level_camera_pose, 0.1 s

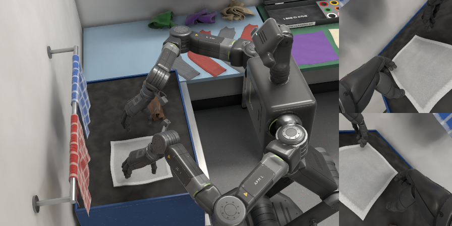R -200 1268 1171, 1 100 -2, -93 0 -36, 70, tips 15 4 124, 21 89 126, 4 89 125, -12 90 122, -28 92 108. L -178 1276 958, 0 100 3, 99 0 -15, 70, tips 15 -4 124, 21 -89 125, 4 -89 125, -13 -90 122, -28 -92 108. Base. Camera 2286, -4 72 70, 100 6 0
R450817543501600498407500464070t500500500i500500500m500500500r500500500l500500500 L455819490500600503599500485070t500500500i500500500m500500500r500500500l500500500 B500500500

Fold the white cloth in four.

R449818537501600497407500463070m500501500 L454821489500600503599500488070
